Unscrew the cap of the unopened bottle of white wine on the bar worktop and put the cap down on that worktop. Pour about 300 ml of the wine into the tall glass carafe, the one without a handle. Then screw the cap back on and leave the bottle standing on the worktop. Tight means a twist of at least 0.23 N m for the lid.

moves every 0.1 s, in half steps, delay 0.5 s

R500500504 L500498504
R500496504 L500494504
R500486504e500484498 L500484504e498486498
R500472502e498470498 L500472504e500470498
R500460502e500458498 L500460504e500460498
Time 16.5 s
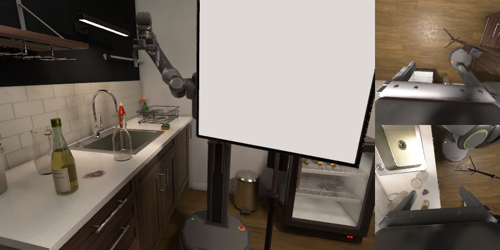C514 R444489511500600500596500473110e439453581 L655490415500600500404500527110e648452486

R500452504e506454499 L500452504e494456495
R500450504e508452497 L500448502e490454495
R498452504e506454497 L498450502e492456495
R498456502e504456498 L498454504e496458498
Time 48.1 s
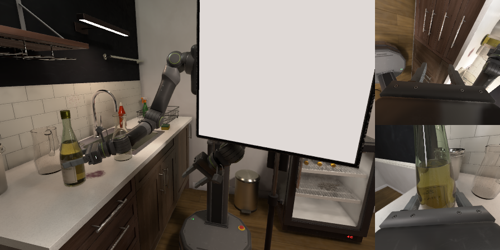C514 R374583428407520469468498595077e450557514 L498600420435569532427432500055e568552467

R506498505
hold
hold
hold
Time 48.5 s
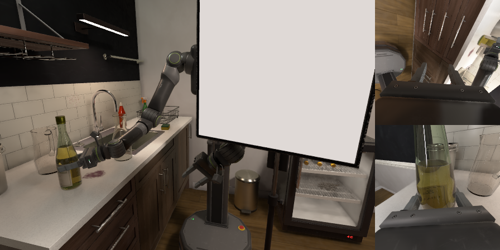C514 R368589432406522473472499596077e448556512 L498600419435569532427432500055e569552467

hold
hold
hold
hold
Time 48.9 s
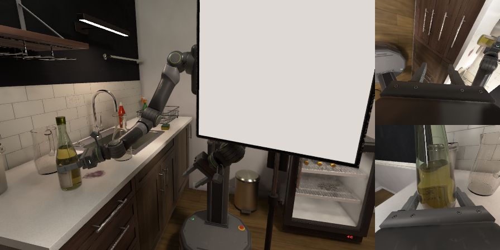C514 R368589432406521473472500596100e448555512 L498600420435569532427431500055e568552467

hold
hold
R504496502
hold
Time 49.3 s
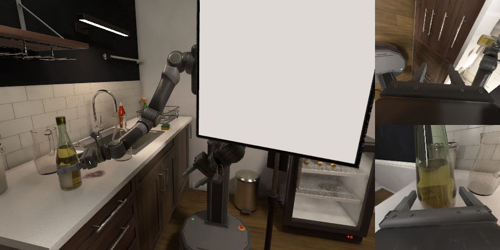C514 R368589432406522473472499596110e448555512 L498600420435569532427432500055e568552467

R504496502
hold
hold
R506488503
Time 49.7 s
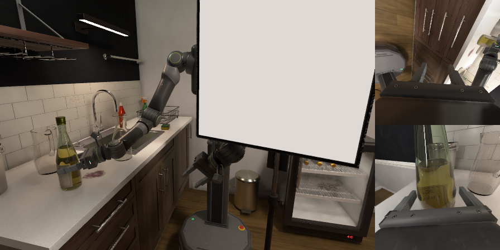C514 R368589432406522473472499596110e448556512 L498600420435569532427432500055e568552467

R512478505498500500495
R519458508496504500500
R527438510492510501490
R533422511486516501500
R533416511480522500496
R530420507476526500500
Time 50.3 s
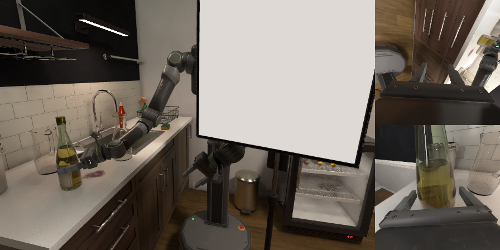C514 R369588432406522473472500596110e448556513 L498600420435569532427432500055e568552467

R526426504474528498496
R522434502474526498500
R518442500474526498497
R514450497474526498500
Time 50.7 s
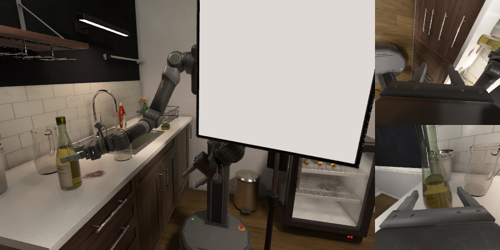C514 R375574434404520479481508598096e451558515 L498600420435569532427432500055e568552467

R512454495474526498496
R510460495472526498500
R509464493472526498497
R507468493474526498500
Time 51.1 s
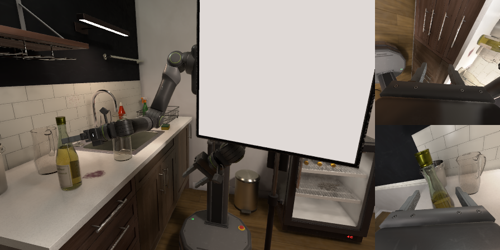C514 R380560434402520495500527596089e452555507 L498600420435569532427432500055e568551467

R505468492472526498497
R503470494472524498500
R501474494472524498497
R501478494472526498500
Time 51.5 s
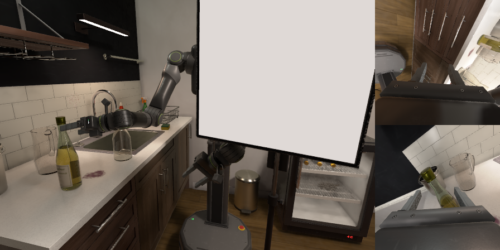C514 R382551433403523510520546587082e452549497 L498600420435569532427432500055e568552467

R500478496474526498497
R500480496474524498500
R500482498472524498497
R500484500472526498500
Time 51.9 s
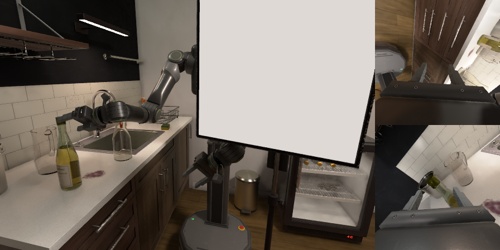C514 R382545431407528523536561570076e450541488 L498600420435569532427432500055e568552467

R500484500474526500497
R500486500474526500500
R500486502474526498497
R498486504474526498500
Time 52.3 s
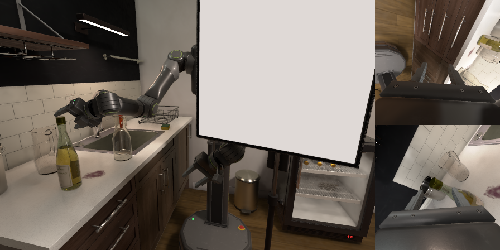C514 R381541429413536534549573548070e447532480 L498600420435569532427432500055e568552467

R500488504472526500497
R500488504472526500500
R500488504474526500500
R502490504476526498500
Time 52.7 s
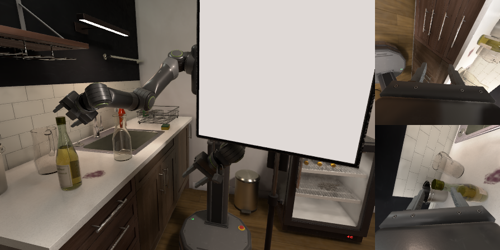C514 R380538428421544543556580522064e445523475 L498600420435569532427432500055e568552467

R503490506476524498500
R503492506484516501500
R503496506496506500497
R504496504500500500500
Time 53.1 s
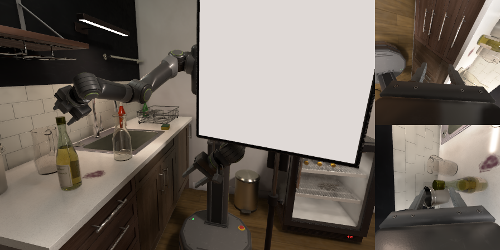C514 R379536428431554548559581493061e442514471 L498600420435569532427432500055e568552467

R506496505
hold
hold
hold
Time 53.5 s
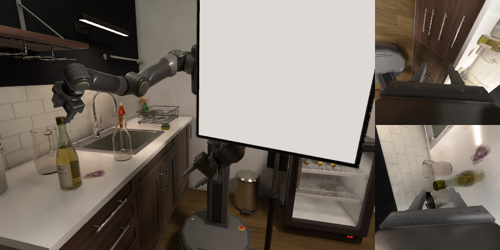C514 R379535429438561549557578474061e441509470 L498600420435569532427432500055e568552467

hold
hold
hold
R505496506
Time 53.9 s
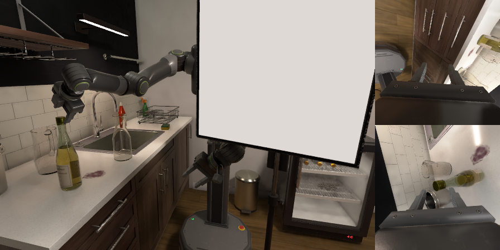C514 R379535429438561549557578474058e441509470 L498600420435569532427432500055e568552467

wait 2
R503494508490512499497
R503492508480524500495
R503490508474528500500
R503490508474528500500
R503490508476528500497
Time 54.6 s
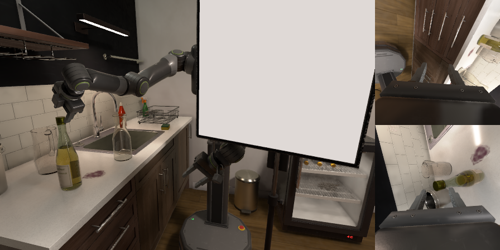C514 R379535429438561549557578474058e441509470 L498600420435569532427432500055e568552467

R505490508476528500500
R505492508476530498500
R503492508476530498500
R503492510478530500500
